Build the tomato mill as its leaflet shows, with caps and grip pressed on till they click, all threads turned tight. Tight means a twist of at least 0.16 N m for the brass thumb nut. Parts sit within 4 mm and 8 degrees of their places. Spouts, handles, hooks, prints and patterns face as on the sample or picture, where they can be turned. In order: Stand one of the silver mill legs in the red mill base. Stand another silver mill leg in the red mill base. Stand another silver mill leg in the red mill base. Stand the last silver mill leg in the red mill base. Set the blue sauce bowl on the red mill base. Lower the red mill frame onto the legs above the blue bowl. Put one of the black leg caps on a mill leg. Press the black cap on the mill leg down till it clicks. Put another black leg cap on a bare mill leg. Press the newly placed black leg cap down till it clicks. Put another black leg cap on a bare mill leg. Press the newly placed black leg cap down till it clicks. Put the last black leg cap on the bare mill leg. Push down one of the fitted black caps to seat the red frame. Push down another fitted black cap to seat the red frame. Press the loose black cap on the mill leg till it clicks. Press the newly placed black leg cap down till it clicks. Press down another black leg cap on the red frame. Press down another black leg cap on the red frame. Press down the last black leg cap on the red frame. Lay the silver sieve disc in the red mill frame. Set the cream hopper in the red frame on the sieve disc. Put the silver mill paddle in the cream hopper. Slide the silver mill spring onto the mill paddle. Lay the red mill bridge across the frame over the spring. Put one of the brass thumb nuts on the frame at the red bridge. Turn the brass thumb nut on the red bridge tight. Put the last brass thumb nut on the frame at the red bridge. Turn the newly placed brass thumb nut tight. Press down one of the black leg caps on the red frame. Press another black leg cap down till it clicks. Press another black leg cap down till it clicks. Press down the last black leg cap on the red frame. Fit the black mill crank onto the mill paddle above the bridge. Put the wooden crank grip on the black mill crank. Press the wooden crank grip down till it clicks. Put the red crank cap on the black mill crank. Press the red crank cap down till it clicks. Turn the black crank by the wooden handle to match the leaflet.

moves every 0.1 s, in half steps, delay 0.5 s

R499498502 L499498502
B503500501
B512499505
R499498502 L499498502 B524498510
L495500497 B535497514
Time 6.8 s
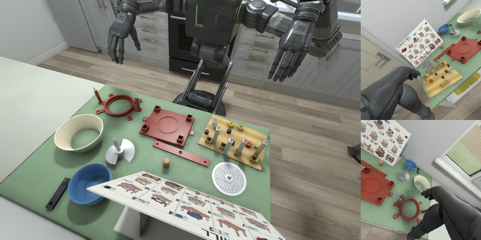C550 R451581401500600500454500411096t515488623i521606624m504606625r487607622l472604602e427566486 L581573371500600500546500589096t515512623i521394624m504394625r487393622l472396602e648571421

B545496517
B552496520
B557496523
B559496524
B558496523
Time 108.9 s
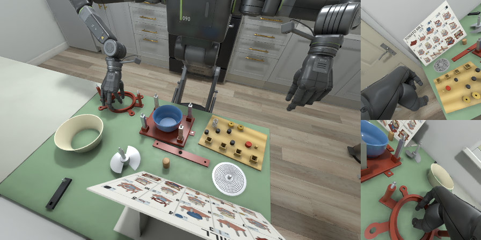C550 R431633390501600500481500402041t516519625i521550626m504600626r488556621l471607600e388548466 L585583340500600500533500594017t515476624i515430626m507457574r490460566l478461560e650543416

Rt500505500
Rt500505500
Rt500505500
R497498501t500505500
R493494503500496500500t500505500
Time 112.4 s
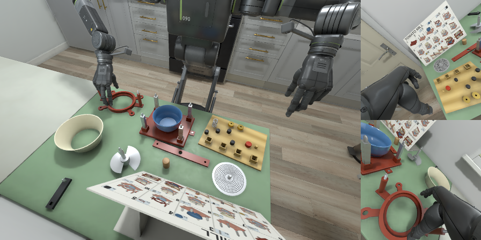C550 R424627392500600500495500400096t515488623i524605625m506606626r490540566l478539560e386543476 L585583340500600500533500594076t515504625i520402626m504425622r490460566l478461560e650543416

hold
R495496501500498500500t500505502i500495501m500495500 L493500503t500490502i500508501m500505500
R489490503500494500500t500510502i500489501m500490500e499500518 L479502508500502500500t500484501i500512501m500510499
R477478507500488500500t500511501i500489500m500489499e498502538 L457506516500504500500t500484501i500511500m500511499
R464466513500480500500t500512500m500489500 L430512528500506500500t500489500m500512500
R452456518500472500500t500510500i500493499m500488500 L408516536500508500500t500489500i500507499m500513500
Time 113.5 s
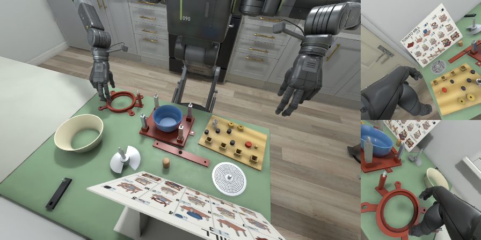C550 R420623394500600501503501400079t515499625i524592626m506595625r490540566l478539560e386543482 L578584342500600500535500594074t515496624i523408625m506406625r490460566l478461560e649542413

R488508504500490500500t500502500i500496500m500496500 L391520542500508500500t500502500i501500500m501500500
Rt500503500 L390522543502510501500t501491498i500503499m500503499r500500499l501500499
R500504500t500505499i500496499m500496499r500501499 L391522542502510501500t500499500i500502500m500501500r500500501l501500500
Rt500501500i500499500m500499500r500501500 L390520543500510500500t500494499i500503500m500503500r500500499e392496423
Rt500501500 L390520543499510502500t501486497i499507499m500507498r500500498l500499498e380498432
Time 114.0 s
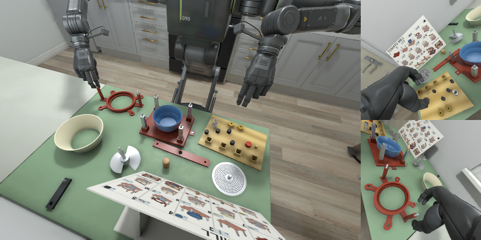C550 R407612398500600500528500404045t515516625i524576625m506576625r490540566l478539560e387542495 L552589352500600500542500591041t515480625i523424625m506425625r490460566l478461560e639539396

Rm500501500 L391520542499510502500t500501500i500500501m500499500r501500500l500500501e378502443
Rm500501500 L393522543500510500500t500505501i500499500m500498501r500500501l500500501e375510453
L393520543500510500500e373512463
L393520543500510500500e371516474
L393520543499508502500e378516482
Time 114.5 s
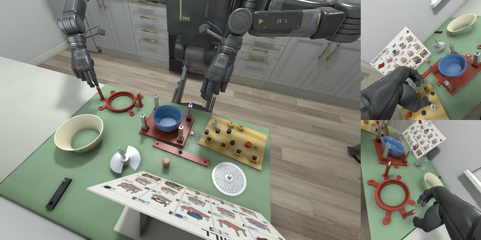C550 R406613399500600500533500405034t515522624i524571625m506571625r490540566l478539560e387543495 L525594363500600500549499587035t515477624i524428625m506428625r490460566l479461559e616538376

L393520543499508502500e379518492
L392520544499510502500e377518503
L390520543501510503500e384520510
L393520543501510503500e385520520
L395520542500508500500e395522523
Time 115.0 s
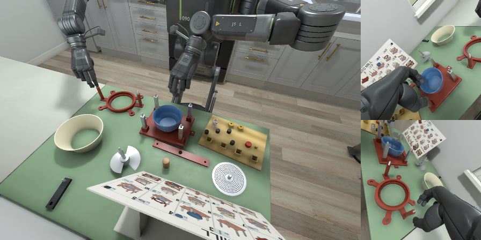C550 R405613399500600500533500405036t515521625i524572625m506572625r490541566l478539560e387543495 L498600373501600500556500583035t515478624i523428625m506428625r490460566l479461560e585539365

L401520541500508500500e397520531
L419524533499508502500e422528528
L450528521e454544522
L480526509e481548512
L496514502e494530506
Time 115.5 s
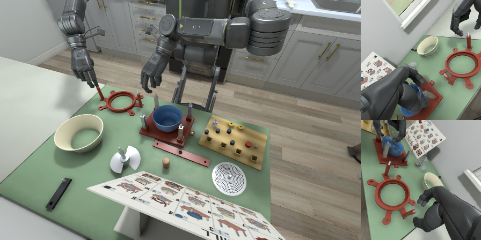C550 R405613399500600500533500405036t515521625i524572625m506572625r490541566l478539560e387543495 L471605383500600500562500578036t515479624i523428625m506428625r490460566l479461560e557544366

hold
hold
hold
hold
hold
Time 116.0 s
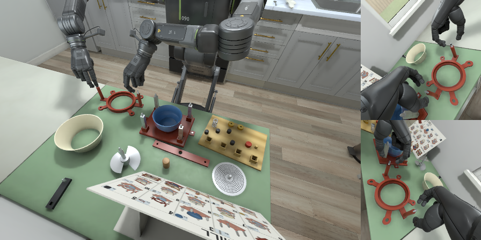C550 R405613399500600500533500405036t515521625i524572625m506572625r490541566l478539560e387542495 L454611390500600500566500575036t515479624i523428625m506428625r490460566l479461560e541552371

R504498500 L505498499
R506496501 L507498500
L505498499
hold
hold
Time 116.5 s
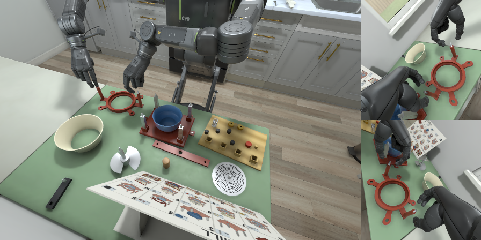C550 R405613399500600500533500405036t515521625i524572625m506572625r490541566l478539560e387543495 L454612390500600500566500575036t515479624i523428625m506428625r490460566l479461560e541553371

hold
R503510502 L504512500
R503524502 L504524500
R503536502 L504538498
R503536499 L501540498
R502536501 L503538499e500536507
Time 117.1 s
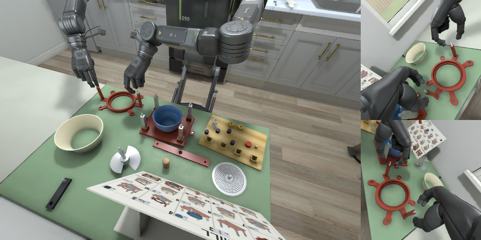C550 R406613399500600500533500405036t515521625i524572625m506572625r490541566l478539560e387543495 L455612390500600500566500575036t515479624i523428625m506428625r490460566l479461560e541553371

R502530501 L503532502e504544509
R502518501 L503518499500500500500e503534507
hold
hold
hold
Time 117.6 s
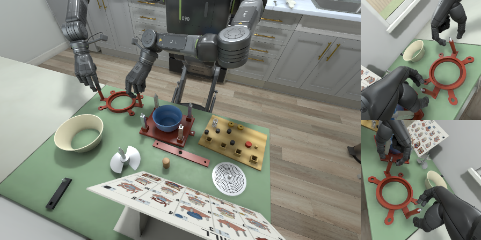C550 R406620399500600500533500405036t515521625i524572625m506572625r490541566l478539560e387543493 L455620389500600500566500575036t515479624i523428625m506428625r490460566l479461560e542557372

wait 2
Rt500505500i500495500m500495500 Lt500495500i500504500m500505500
hold
Rt500505500i500495500 Lt500495500m500505500
Rt500505500i500495500m500495500 Lt500496500i500504500m500506500
Rt500505500i500495500m500495500 Lt500496500m500505500
Rt500505500i500495500 Lt500496500i500504500m500506500
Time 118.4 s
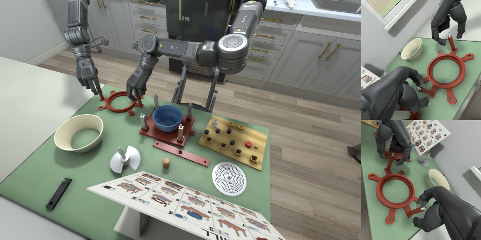C550 R406623399500600500533500405036t515521625i524572625m506572625r490541566l478539560e387544491 L455623389500600500566500575036t515479624i523428625m506428625r490460566l479461560e542563373

Rt500504500i500494500m500495500 Lt500496500i500504500m500506500
Rt500505500i500494500m500495500 Lt500496500i500504500m500506500
Rt500505500i500494500m500495500 Lt500496500i500504500m500506499
Rt500505500i500494500m500495500 Lt500496500i500504500m500506499
Rt500500499i500499500m500495500 Lt499496500i500504500m500501499
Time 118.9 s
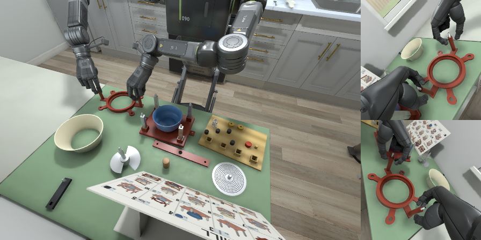C550 R406623399500600500533500405021t515529625i524564626m506565625r490541566l478539560e387544491 L455623389500600500566500575022t515472624i523434625m506436626r490460566l479461560e542563373

Rt501508497i499495498m500497498r500500499 Lt499501500i500504500
Rt502517494i498492496m499494496r500500497l501500497 Li500504500
Rt502518494 Lt500494498i500501499m500504499l500500499
Rr500500497 L503498502t501485496i499505498m500507498r500500497l500500498
Ri498492497m500494497r500500497l501501497 Lt502481494i498506497m500508497l501500497
